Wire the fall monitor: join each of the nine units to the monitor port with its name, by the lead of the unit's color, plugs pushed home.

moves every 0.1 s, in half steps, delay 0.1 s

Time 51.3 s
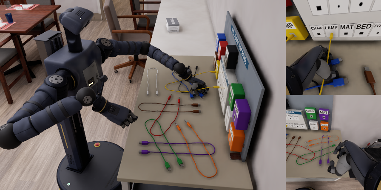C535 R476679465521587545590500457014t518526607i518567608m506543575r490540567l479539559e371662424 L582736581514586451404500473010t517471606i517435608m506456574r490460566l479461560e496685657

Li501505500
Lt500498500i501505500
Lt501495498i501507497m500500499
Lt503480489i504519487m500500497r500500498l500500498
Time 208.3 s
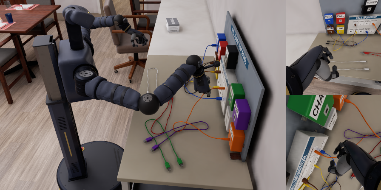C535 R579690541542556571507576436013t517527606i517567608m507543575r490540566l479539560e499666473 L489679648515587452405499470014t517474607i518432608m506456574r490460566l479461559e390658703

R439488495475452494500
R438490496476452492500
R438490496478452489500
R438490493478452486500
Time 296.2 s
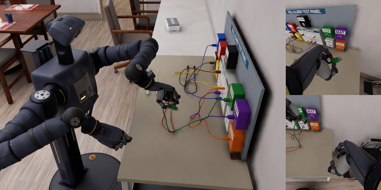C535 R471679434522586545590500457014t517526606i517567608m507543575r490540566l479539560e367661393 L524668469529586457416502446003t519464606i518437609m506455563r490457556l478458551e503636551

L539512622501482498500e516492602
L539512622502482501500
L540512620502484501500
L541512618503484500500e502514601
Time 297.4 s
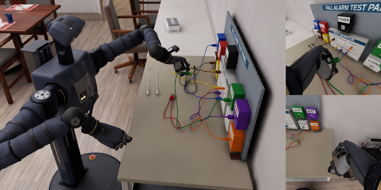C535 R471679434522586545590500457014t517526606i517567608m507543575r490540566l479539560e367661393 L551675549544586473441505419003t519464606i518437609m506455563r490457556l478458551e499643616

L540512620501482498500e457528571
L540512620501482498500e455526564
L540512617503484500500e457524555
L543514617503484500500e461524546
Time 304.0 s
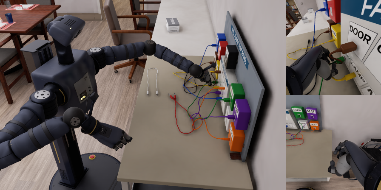C535 R471679434522586545590500457014t517526606i517567608m507543575r490540566l479539560e367661393 L599723598551586499487507401001t518465607i519443608m506456574r490460566l479461559e504665612

Lt500498499i501505499
Lt500497500i500501500
Lt500497500
L506500499t500495500
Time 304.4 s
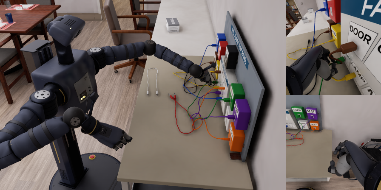C535 R471679434522586545590500457014t517526606i517567608m507543575r490540566l479539560e367661393 L599723598551586499487507401000t518463607i519447609m506456574r490460566l479461559e504665612

L511500498t501496497i501505497
L514500498i501506497m500500498r500500499l500500499
L515502496t502496497r500500498
L515502496i501507496m500501498l500500498
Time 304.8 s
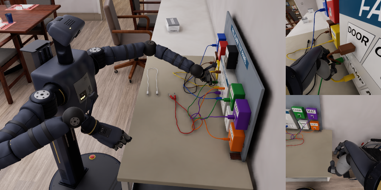C535 R471679434522586545590500457014t517526606i517567608m507543575r490540566l479539560e367661393 L600723598550586500487507401000t517463606i519446609m506456573r490460566l478461559e504665611

L516502495t501494497m500501498r500500498
L519502494t501493497i501508496m500500498
R504502498 L522502491
R504502498 L524502488t502492496i502509496r500499499l501499499
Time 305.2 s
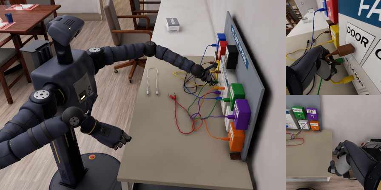C535 R471678434522586545590500457014t517526606i517567608m507543575r490540566l479539560e367661393 L601723599550586500488507401000t516463606i519446608m507456571r490460563l478461557e505666610

L525502486
L525504486t502490495i501510495m500500499
hold
L525500484
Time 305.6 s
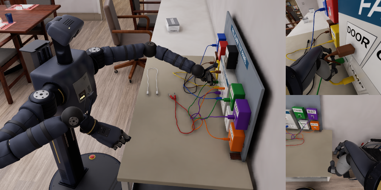C535 R470678434522586545590499457014t517526606i517567608m507543575r490540566l479539560e366661393 L601723599550586501489507401000t518465606i523448607m507456570r490459563l479460556e505666608

Lt501486494i497509496r500500499
hold
L522500481t502484493i498509497m500500499l500500499
L510502493499502502500i500511495
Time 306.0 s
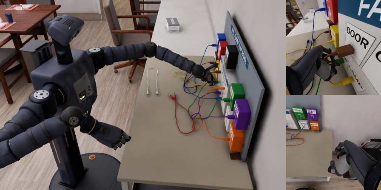C535 R470678434522586545590499457014t517526606i517567608m507543575r490540566l479539560e366661393 L602723599551586501489507401000t515465607i521448606m507456570r490459562l479460556e505666608

L499504504499498502500t504485492
R507502500 L496504509t504491494i501506496m500500501r500500501l500500501
Lt503500499i499495500m500501503r500500502l500501502
R500500503 L498502509t502506500i498488501m500500505l500502503
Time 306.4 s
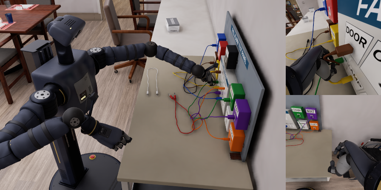C535 R471679433522586545590500457014t517526606i517567608m507543575r490540566l479539560e366661393 L602723598551586500489507401000t516464606i519449606m507456569r490459562l479460556e505666610

Lt502507501i498487502m500501503r500500502l500501503
R502500504 Lt501506501m500500502r500500502
R502498501 Lt501504500
Lr500501501
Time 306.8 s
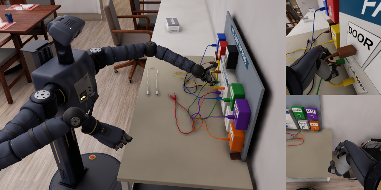C535 R472679434522586545590500457014t517526606i517567608m507543575r490540566l479539560e367661393 L601724600550586501490507401010t518472607i517435608m507457574r490459565l478461559e505666610

R498500499 L497496498i500501500
R497500498 L478476496t500499499i500501500
L458452499500502500500t499498500
Re501500498 L448432503500516500500e463462570
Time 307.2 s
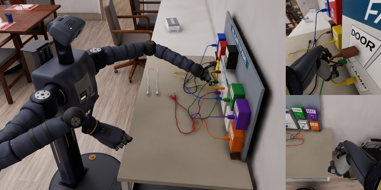C535 R472679434522586545590500457014t517526606i517567608m507543575r490540566l479539560e367661393 L598720600550586501489507401011t518473606i518436608m507457574r490460566l478461560e504665612

L445420504499530502500t499503500i499495500e447458585
L450404500499544502500t499512501i499487500
L456392492497554500500t497518508i498481510
L448394476497558500500t497516511
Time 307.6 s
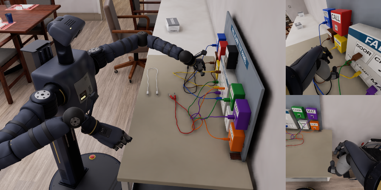C535 R471679434522586545590500457014t517526606i517567608m507543575r490540566l479539560e367661393 L587702599549587488465506407022t517479608i517427609m507457574r490460566l478461560e493657629

L434410458499560502500i499491507
R500500500 L419438445499560502500
L406464435498558503500
L401480431498558503500t501500500
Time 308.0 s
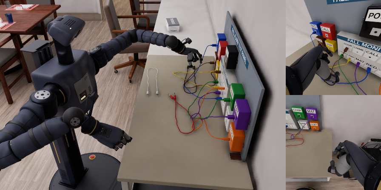C535 R471679434522586545590500457014t517526606i517567608m507543575r490540566l479539560e367661393 L571685589538587467428505431041t514492618i515414618m507457574r490460566l478461560e479656643

L401488429498560503500
L399492427498560503500
L399492427498558503500t500498496i500505494
L401492426496558505500t501489489i501512490
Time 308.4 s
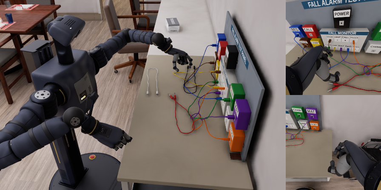C535 R471679434522586545590500457014t517526606i517567608m507543575r490540566l479539560e367661393 L548682573519587454405503468041t515492618i515415618m507457574r490460566l478461560e469659650

L401492426498560506500t501489490i501511491
L405492429499556504500t501490493i501509495
L415492434499552504500t501493498i501506499
L427494443499544504500t501497499i501505500
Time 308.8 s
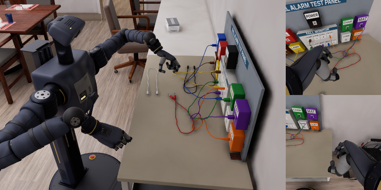C535 R471679434522586545590500457014t517526606i517567608m507543575r490540566l479539560e367661393 L527680558497587451400501509022t516479607i517428608m507457574r490460566l478461560e465660652

L443496455498534503500
L469498474499520502500
Lt500497500
L500500500
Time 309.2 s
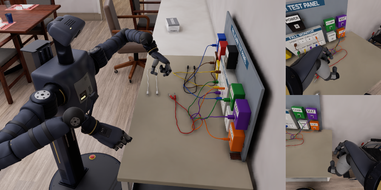C535 R471679434522586545590500457014t517526606i517567608m507543575r490540566l479539560e367661393 L516679550486587452404500530018t517477606i517432608m507457574r490460566l478461560e466659651

Lt500499500i500501500
Lt500498499i500505498m500500499l501500499
Lt500499499i500502499m499500500l501500500 B500500504
Lt501499500i500499500 B500500513
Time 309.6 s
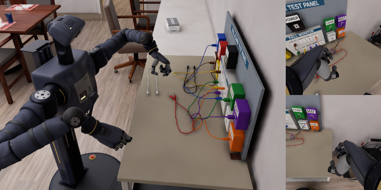C535 R471679434522586545590500457014t517526606i517567608m507543575r490540566l479539560e367661393 L516679550485587452404500529013t517474606i518435607m507457573r490460566l479461559e466659651

Lt500500501 B500500523
B500500532
R500500503 L500500503 B500500540
R500500503 B500500548
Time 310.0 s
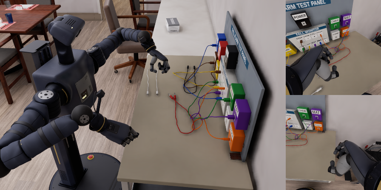C535 R479679440518586547593500464014t517526606i517567608m507543575r490540566l479539560e375661392 L515679559489587451402500522013t517473607i517433607m506457574r490460566l479461559e459659655

R502500501 L499500502 B500500554
B500500561
L499500502 B500500567
R500500503 B500500572
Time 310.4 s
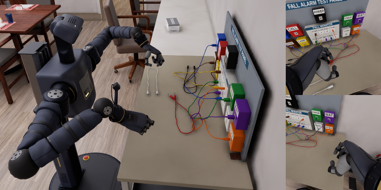C535 R493679456510586549598500481014t517526606i517567608m507543575r490540566l479539560e398661391 L508679580497587450400500505013t517473607i517433607m506457574r490460566l479461559e438659665

L499500502 B500500575
B500500579
B500500581
B500500582
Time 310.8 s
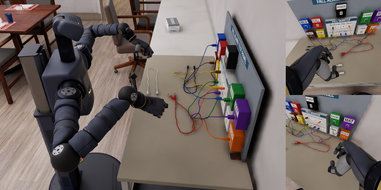C535 R508679482498586550600500504014t517526606i517567608m507543575r490540566l479539560e430661396 L494679606509587451402500482013t517473607i517433607m506457574r490460566l479461559e407659671

B500500581
B500500581
B500500579
B500500575
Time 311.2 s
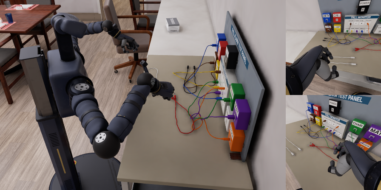C535 R516679512486586548596500528014t517526606i517567608m507543575r490540566l479539560e462661409 L472679628521587454409500458013t517473607i517433607m506457574r490460566l479461559e372659671

B500500570
B500500566
B500500560
B500500553
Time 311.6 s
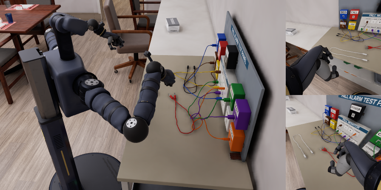C535 R518679538476586544588500547014t517526606i517567608m507543575r490540566l479539560e487661427 L450679643530587460420500440013t517473607i517433607m506457574r490460566l479461559e342659663

B500500545
R500500497 L501500498 B500500538
B500500529
B500500520
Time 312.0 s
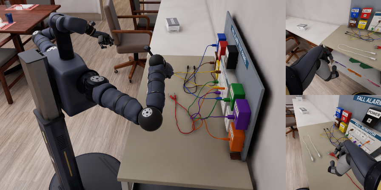C535 R515679555471586541581500558014t517526606i517567608m507543575r490540566l479539560e501661442 L435679649535587464428500430013t517473607i517433607m506457574r490460566l479461559e324659655

R501500498 L503500500 B500500511
R502500497
hold
hold
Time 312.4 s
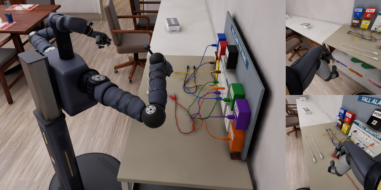C535 R515679558470586540579500561014t517526606i517567608m507543575r490540566l479539560e504661446 L432679651536587465430500428013t517473607i517433607m506457574r490460566l479461559e319659652

hold
hold
R514526511500506500500
R532554524500510500500
R546576535502514501500
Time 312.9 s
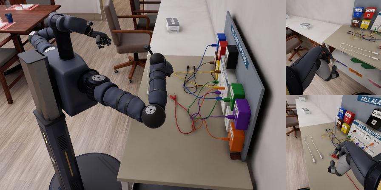C535 R516681558470586541580500559014t517526606i517567608m507543575r490540566l479539560e504661446 L432679651536587465430500428013t517473607i517433607m506457574r490460566l479461559e319659652

R554590541502520501500
R558598543500522500500
R559602544501522498500
R553602539503522500500
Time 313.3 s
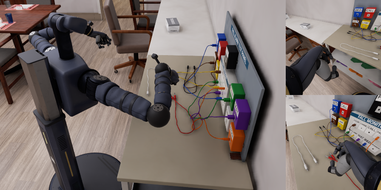C535 R527699567475586544587500549014t517526606i517567608m507543575r490540566l479539560e510666453 L432679651536587465430500428013t517473607i517433607m506457574r490460566l479461559e320659652

R542598534503520500500
R527582520500514500500
R511562508
R503538502
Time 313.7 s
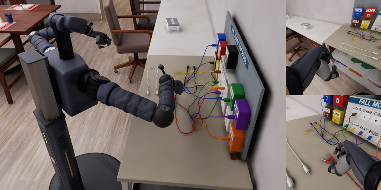C535 R537720574480586548593501537014t517526606i517567608m507543575r490540566l479539560e514675461 L432679651536587465430500428013t517473607i517433607m506457574r490460566l479461559e319659652

R500520500501502498500
hold
R500502500
hold
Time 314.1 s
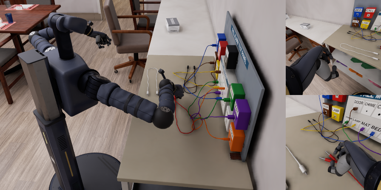C535 R537726575481585548593500536014t517526606i517567608m507543575r490540566l479539560e514677462 L432679651536587465430500428013t517473607i517433607m506457574r490460566l479461559e319659652

hold
hold
R496516509497498500500t501505500i501495500
R493532520494496498500e511512526
R494538518i500495500e509512524
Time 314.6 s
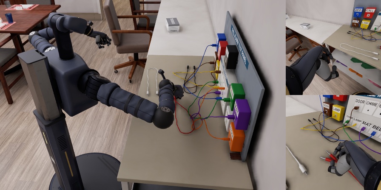C535 R536728576481586547593500537010t517529606i518565608m507543575r490540566l479539560e514678463 L432679651536587465430500428013t517473607i517433607m506457574r490460566l479461559e319659652

R497532510i500497500
R496522502498500499500t500501500
R497512498t500502500
R491510496499500502500t500501499i500498500m500500499
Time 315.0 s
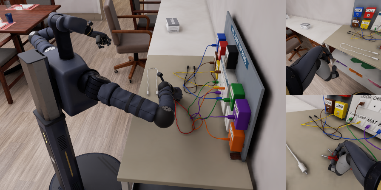C535 R536733578482587546593499537004t518532606i519559607m507543575r490540566l479539560e515680467 L432679651536587465430500428013t517473607i517433607m506457574r490460566l479461559e319659652

R483508492t500505497i500495498m500500497r500500498l500500498
R480510490t500500501i499502501m499500500r500500501l501500500
R478512489i499504502r500500501
R484514491t500498502i499506503l500500501
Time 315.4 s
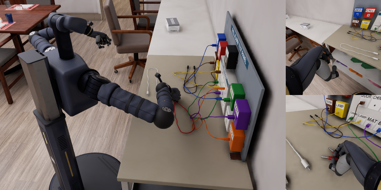C535 R532734577482587546593499538001t518534605i519558606m506543573r490540566l479539559e515680466 L432679651536587465430500428013t517473607i517433607m506457574r490460566l479461559e319659652

R495516494t499503500i499503502
Rt500505500
Ri499500500
hold
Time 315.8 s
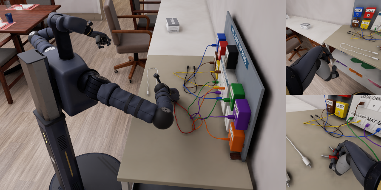C535 R531734576483587546593498538001t517537606i518562608m506543574r490540566l479539560e514680465 L432679651536587465430500428013t517473607i517433607m506457574r490460566l479461559e319659652

hold
hold
Rt500501500i500501501
hold
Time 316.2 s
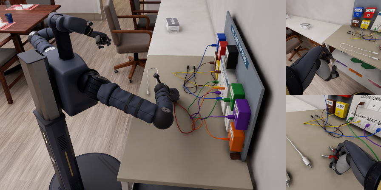C535 R531734576483587546593498538000t518538607i518562607m506543574r490540566l479539560e514680465 L432679651536587465430500428013t517473607i517433607m506457574r490460566l479461559e319659652

hold
Rt500503500i499501501
hold
Rt500500499i499499500
